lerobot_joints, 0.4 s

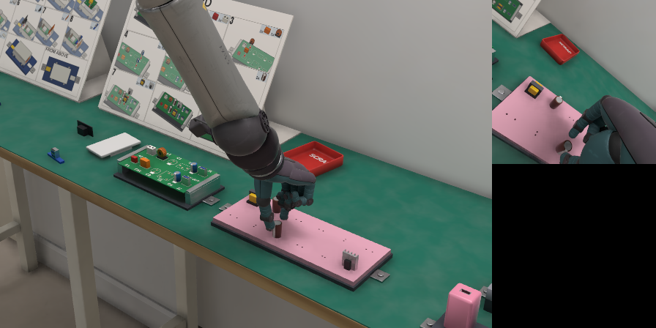R joints 11 71 19 89 -92 -13 35, 579 126 52, 0 0 -100, 63 77 0, 12, tips 15 28 125, 15 65 126, 7 44 74, -10 40 66, -22 39 59. Torso joints 840. Camera 523 -934 726, 0 88 -48, 100 0 0
{"j1.pos": 11.1, "j2.pos": 70.8, "j3.pos": 19.0, "j4.pos": 89.3, "j5.pos": -91.5, "j6.pos": -13.2, "j7.pos": 35.5, "grip.pos": 12, "thumb_x.pos": 14.6, "thumb_y.pos": 27.8, "thumb_z.pos": 124.6, "index_x.pos": 15.4, "index_y.pos": 65.1, "index_z.pos": 126.1, "middle_x.pos": 6.5, "middle_y.pos": 43.9, "middle_z.pos": 74.2, "ring_x.pos": -10.2, "ring_y.pos": 39.9, "ring_z.pos": 65.7, "little_x.pos": -21.6, "little_y.pos": 39.3, "little_z.pos": 59.0, "t1.pos": 840.3}

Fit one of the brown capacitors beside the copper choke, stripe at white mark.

{"j1.pos": 11.5, "j2.pos": 73.2, "j3.pos": 19.6, "j4.pos": 87.9, "j5.pos": -89.1, "j6.pos": -12.8, "j7.pos": 31.8, "grip.pos": 12, "thumb_x.pos": 14.8, "thumb_y.pos": 27.8, "thumb_z.pos": 124.6, "index_x.pos": 15.3, "index_y.pos": 65.4, "index_z.pos": 126.1, "middle_x.pos": 6.5, "middle_y.pos": 43.8, "middle_z.pos": 74.2, "ring_x.pos": -10.2, "ring_y.pos": 39.8, "ring_z.pos": 65.7, "little_x.pos": -21.3, "little_y.pos": 39.3, "little_z.pos": 59.0, "t1.pos": 840.4}
